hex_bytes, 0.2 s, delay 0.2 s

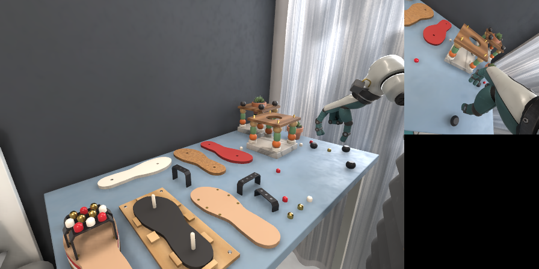R 411 245 651, -1 100 0, -48 -1 88, 58, tips 15 10 124, 24 83 126, 7 83 125, -10 40 65, -21 39 59. Base. Camera 346, -1 33 94, 100 4 0

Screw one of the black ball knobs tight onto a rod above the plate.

79572F8AC8077FC855657800800800800800800800800800800800800800800800800800800
